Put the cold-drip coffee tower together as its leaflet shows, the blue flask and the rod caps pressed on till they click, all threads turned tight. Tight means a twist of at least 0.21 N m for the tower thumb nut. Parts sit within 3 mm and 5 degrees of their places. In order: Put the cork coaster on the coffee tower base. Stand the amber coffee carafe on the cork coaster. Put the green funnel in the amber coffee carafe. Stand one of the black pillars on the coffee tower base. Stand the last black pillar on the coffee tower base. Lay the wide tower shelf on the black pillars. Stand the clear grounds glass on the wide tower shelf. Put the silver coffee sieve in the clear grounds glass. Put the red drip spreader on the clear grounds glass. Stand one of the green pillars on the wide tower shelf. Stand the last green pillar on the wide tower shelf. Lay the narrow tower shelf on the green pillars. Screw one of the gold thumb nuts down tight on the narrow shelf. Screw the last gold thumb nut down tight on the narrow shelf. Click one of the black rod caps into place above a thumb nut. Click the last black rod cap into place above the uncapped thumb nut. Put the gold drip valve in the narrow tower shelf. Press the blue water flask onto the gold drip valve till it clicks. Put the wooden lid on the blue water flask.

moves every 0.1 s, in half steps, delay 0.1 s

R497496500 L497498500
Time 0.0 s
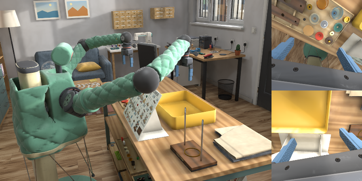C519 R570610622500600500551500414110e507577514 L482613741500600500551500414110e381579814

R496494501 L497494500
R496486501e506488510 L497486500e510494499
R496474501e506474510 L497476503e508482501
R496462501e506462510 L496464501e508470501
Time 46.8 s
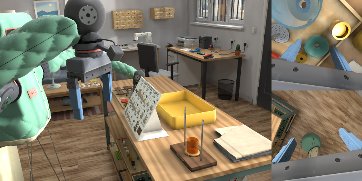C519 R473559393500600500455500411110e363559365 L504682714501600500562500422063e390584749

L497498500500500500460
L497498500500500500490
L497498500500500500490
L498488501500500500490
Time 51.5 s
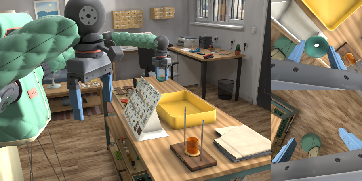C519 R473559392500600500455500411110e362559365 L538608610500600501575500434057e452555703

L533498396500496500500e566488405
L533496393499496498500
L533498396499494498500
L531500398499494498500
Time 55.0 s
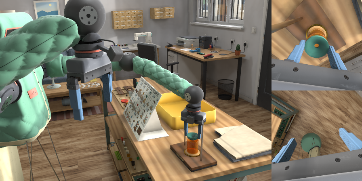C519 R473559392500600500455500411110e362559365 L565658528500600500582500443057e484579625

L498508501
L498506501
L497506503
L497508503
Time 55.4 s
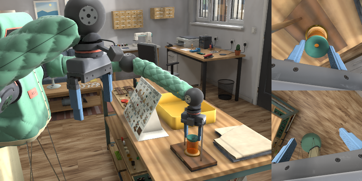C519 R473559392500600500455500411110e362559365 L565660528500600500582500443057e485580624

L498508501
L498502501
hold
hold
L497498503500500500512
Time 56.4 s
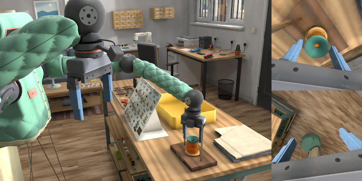C519 R473559392500600500455500411110e362559365 L565662528500600500582500443069e485581624

L498470501
L498440501
L497410503
L494398505
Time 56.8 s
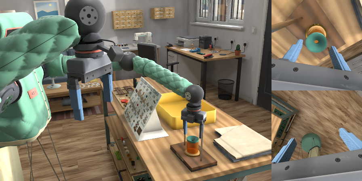C519 R473559392500600500455500411110e362559365 L565651528500600500582500443069e484576625

L496388508
L494390515
L492392528
L487396540
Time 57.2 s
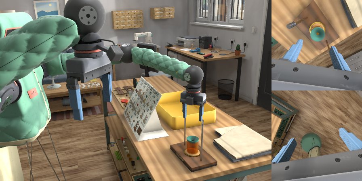C519 R473559392500600500455500411110e362559365 L564628531501600500582500443069e483564630

L479422565
L473446589502500499469e486472567
L470462604503500497500e482474578
L467468604506502498500
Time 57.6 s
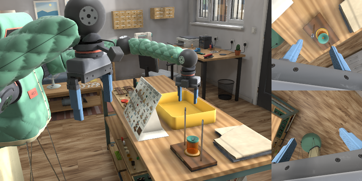C519 R473559393500600500455500411110e362559365 L559615547502600501582499443048e479555648

L469472605507504496500
L469474605507504496500
L468478608507504496500
L467482609509504495500
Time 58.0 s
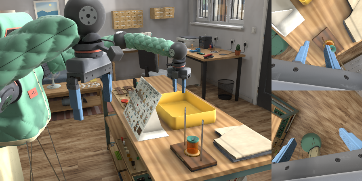C519 R473559392500600500455500411110e362559365 L553610570506600506581499441038e472551668

L467490612509504495500e466492574
L468494608507504496500e464496569
L468496608507504496500e462500569
L468498608508502494500e460502568
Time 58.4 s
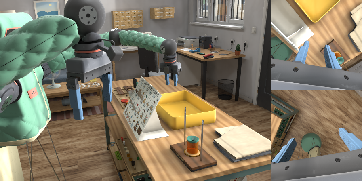C519 R473559393500600500455500411110e362559365 L546609594510599512579500438038e462548687

L468498608508502494500e456504569
L467498609509504495500e455508567
L467498609509504495500e452506564
L468496608508504494500e450504561
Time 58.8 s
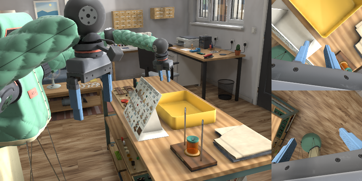C519 R473559392500600500455500411110e362559365 L539609616515597518577500436038e449549704

L468496611508504494500
L467498609508504494500
L468498608507502496500
L468498608507502496500e440516556
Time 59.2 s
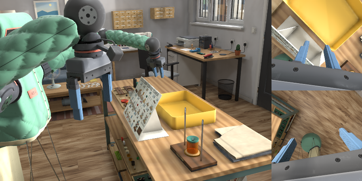C519 R473559393500600500455500411110e362559365 L533609640520595522575500434038e435551720

L470498610508504494500e436514554
L468498608508504494500e435520553
L467496609508504494500e432520550
L468498608508504494500
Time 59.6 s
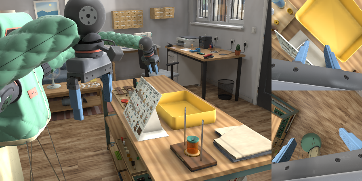C519 R473559392500600500455500411110e362559365 L526609663525593527573500432038e418555733

L468498608508504494500
L468500608508504494500
L468506608508502494500
L468514608508502494500e428530535
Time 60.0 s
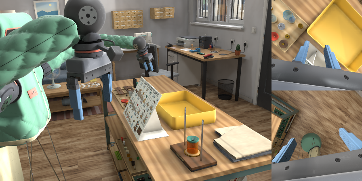C519 R473559392500600500455500411110e363559365 L520609686530590531571500430038e400563743

L470522604508504494500
L470528601506504492500
L470532601505504493500
L469534602506502495500
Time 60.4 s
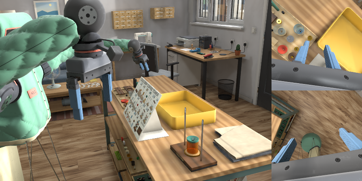C519 R473559393500600500455500411110e363559365 L514616709536587534569499428038e382571750

L471532598508502494500
L469534600506504492500
L469534600506504492500
L469532602506504492500
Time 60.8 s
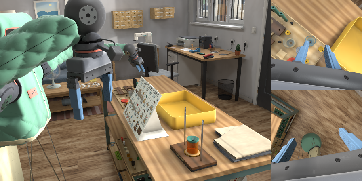C519 R473559393500600500455500411110e363559365 L507623731541583537567500426038e366580754

L471532598508504494500
L470534601508502494500
L471534598506502492500e448524500
L469532600506504492500e449530499
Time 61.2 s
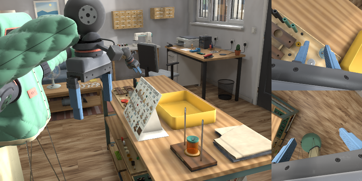C519 R473559393500600500455500411110e363559365 L502631752546579540566500425038e352585755

L469532600506504492500
L469532600506504492500
L471534598505504493500
L469532600505502493500
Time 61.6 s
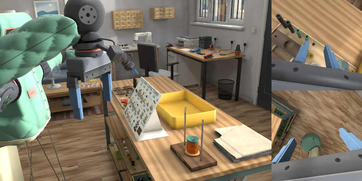C519 R473559393500600500455500411110e363559365 L495639774551575542563500423038e341590754

L469532600505502493500e476516497
L468532598e479516497
L469530597
L468532595502500499500
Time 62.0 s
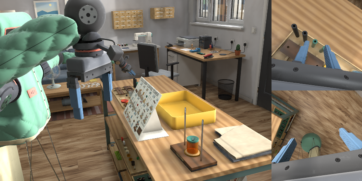C519 R473559393500600500455500411110e363559365 L489647796554573542562499422038e335593754

L472526584
L474522572e503500500
L482514552e508504501
L489508530
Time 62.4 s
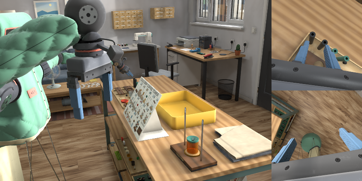C519 R473559393500600500455500411110e363559366 L484653811554573543562499422038e334593753

L495500512
hold
hold
hold
hold
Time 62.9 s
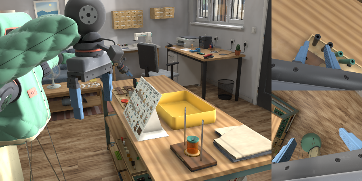C519 R473559393500600500455500411110e363559366 L484653813554572543562500422038e334593753

hold
hold
L500496494
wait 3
L505512503500500500489
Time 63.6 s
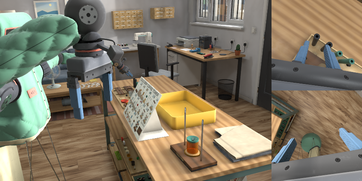C519 R473559393500600500455500411110e363559366 L484653813554572543562500422038e335593754

L513530510
L519542513500502500500
L519544516
L520540517
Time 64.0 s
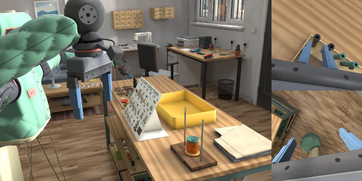C519 R473559393500600500455500411110e363559366 L487661815554573542562500421027e342590754

L520534514
L517530514
L517524514
L515516511
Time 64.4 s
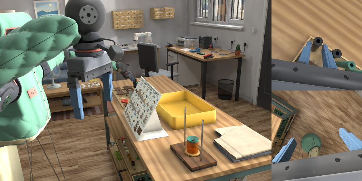C519 R473559393500600500455500411110e363559365 L492670819554573542562499421027e351587755

L508508506
L501502502
hold
hold
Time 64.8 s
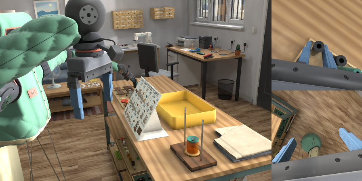C519 R473559393500600500455500411110e363559365 L494672821554573542562499421027e353587755

L499494498500500500473
hold
L499496498
hold
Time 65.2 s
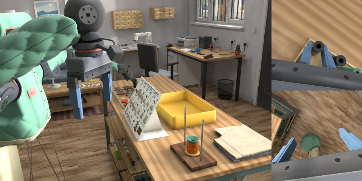C519 R473559393500600500455500411110e363559365 L494672821554573542562500421018e354587755

L499494498
L499480498
L497468497
L497466497
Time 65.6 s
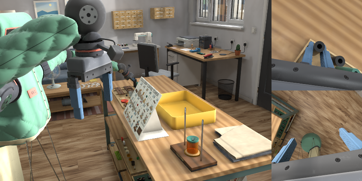C519 R473559393500600500455500411110e363559365 L494669821554573542562500421018e352587755

L499470498
L499480498
hold
hold
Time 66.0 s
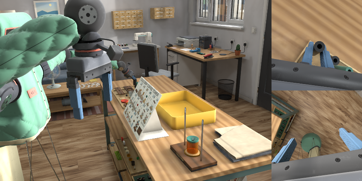C519 R473559393500600500455500411110e363559365 L494666821554573542562499421018e351587755

L499496498
L499490498
L497468497
L498440494
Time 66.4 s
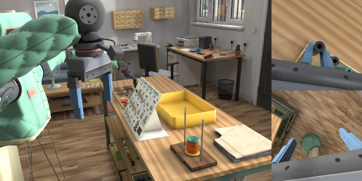C519 R473559393500600500455500411110e363559365 L494663821554573542562499421018e350587755

L501412486
L507398471
L513412444
L520434418
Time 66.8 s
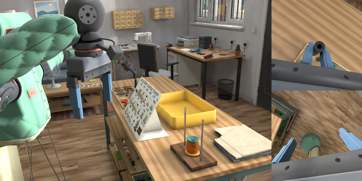C519 R473559393500600500455500411110e363559365 L496645814554573542562499421018e346588755

L524456401500502500500
L526470391500504500500
L526476391500506500500
L528476387500506500500
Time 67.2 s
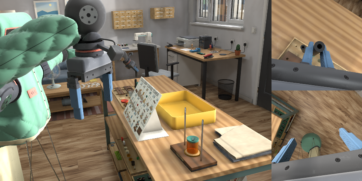C519 R473559393500600500455500411110e363559365 L501638792555572541560500420018e346587755

L527474390500508500500e523498499
L524476393500508500500
L527474390500508500500
L527474390500508500500
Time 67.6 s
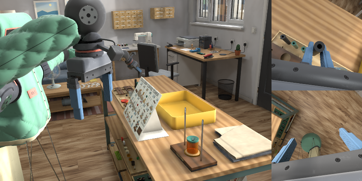C519 R473559393500600500455500411110e363559366 L507633769557572538555500417018e350586755

L526476389500508500500
L526476391499506498500
L526474391499506498500
L526476391498508501500
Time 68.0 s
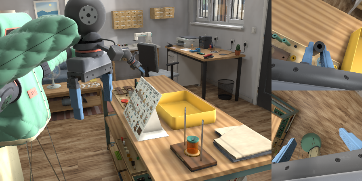C519 R473559393500600500455500411110e363559365 L514629745560572535551500414018e358583755

L526476391498508501500
L526476391500508500500
Re507494502 L526476391500508500500e568474490
L526476391500508500500
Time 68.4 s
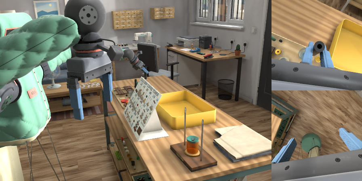C519 R473559393500600500455500411110e363559365 L520625722561573532546500411018e369580753

L526472391500508500500
L526480389500508500500
L526482394500506500500
L527482390499508498500e587470473
